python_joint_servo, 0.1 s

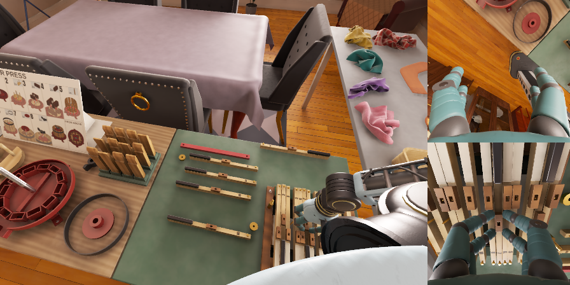R joints 52 99 -115 129 45 -41 -3, 183 -376 64, 0 2 -100, 61 79 1, 11, tips 19 -14 130, 19 14 130, -19 13 130, -19 -12 129. L joints 115 98 -100 124 -85 104 -64, 338 408 371, 0 0 -100, 0 -100 0, 112, tips 19 66 131, 19 -66 131, -19 -66 131, -19 66 131. Torso joints 836. Base. Camera 119 -30 729, 56 -25 -79, -41 -91 0
right.servo_j([0.914, 1.724, -2.014, 2.246, 0.782, -0.713, -0.057])
right.gripper.move(0.011)
right.move_thumb(0.019, -0.014, 0.130)
right.move_index(0.019, 0.014, 0.130)
right.move_middle(-0.019, 0.013, 0.130)
right.move_ring(-0.019, -0.012, 0.129)
left.servo_j([2.002, 1.716, -1.742, 2.156, -1.480, 1.818, -1.114])
left.gripper.move(0.112)
left.move_thumb(0.019, 0.066, 0.131)
left.move_index(0.019, -0.066, 0.131)
left.move_middle(-0.019, -0.066, 0.131)
left.move_ring(-0.019, 0.066, 0.131)
torso.move(0.836)
base.move(0.000, 0.000, 0.000)

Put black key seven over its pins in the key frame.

right.servo_j([0.913, 1.722, -2.016, 2.243, 0.781, -0.710, -0.057])
right.gripper.move(0.017)
right.move_thumb(0.019, -0.016, 0.131)
right.move_index(0.019, 0.016, 0.131)
right.move_middle(-0.019, 0.015, 0.130)
right.move_ring(-0.019, -0.015, 0.130)
left.servo_j([2.002, 1.714, -1.742, 2.156, -1.479, 1.819, -1.113])
